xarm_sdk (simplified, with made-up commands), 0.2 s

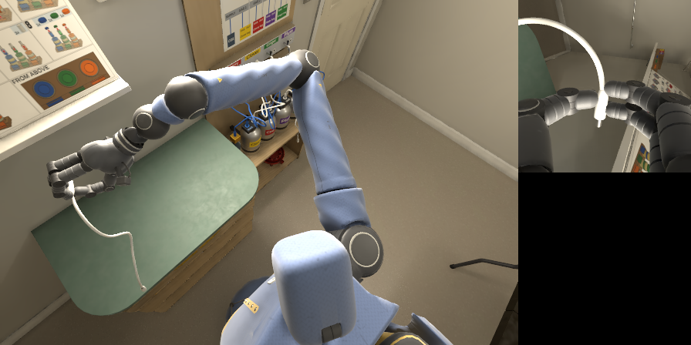R 617 220 1379, 17 89 -43, 7 42 90, 6, tips 0 -19 159, 15 9 161, -15 11 161. Base. Camera 154 76 1950, 33 -35 -88, -67 -74 5
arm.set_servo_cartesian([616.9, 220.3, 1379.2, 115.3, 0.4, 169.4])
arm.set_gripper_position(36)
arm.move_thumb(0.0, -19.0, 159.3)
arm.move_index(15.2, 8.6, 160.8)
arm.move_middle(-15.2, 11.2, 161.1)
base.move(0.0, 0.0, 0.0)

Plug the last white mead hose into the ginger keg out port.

arm.set_servo_cartesian([616.8, 220.1, 1379.3, 115.3, 0.3, 169.4])
arm.set_gripper_position(0)
arm.move_thumb(0.0, -3.5, 150.8)
arm.move_index(15.2, -3.9, 153.3)
arm.move_middle(-15.2, -3.3, 153.6)
